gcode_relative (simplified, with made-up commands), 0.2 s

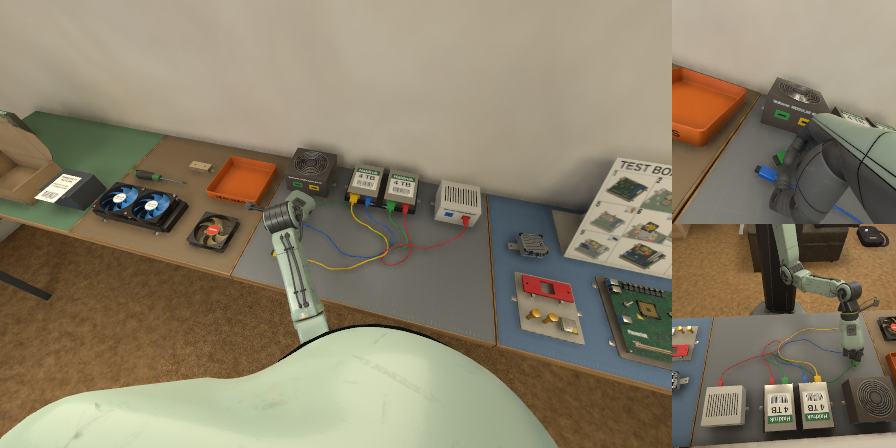R 559 378 19, 9 29 -95, 100 -6 7, 3, tips 23 40 126, 24 72 128, 8 52 87, -13 48 78. Base. Head 23 54. Camera 98 29 743, 55 23 -81, 39 -92 0

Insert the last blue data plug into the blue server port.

G91 G1 X-0.6 Y0.4 Z-0.3 A0.0 B0.0 C0.0 S12.5
M100 (thumb) -0.2 -5.0 2.0
M100 (index) -1.0 5.6 2.2
M100 (middle) -0.4 -0.1 2.3
M100 (ring) 0.0 0.8 2.3
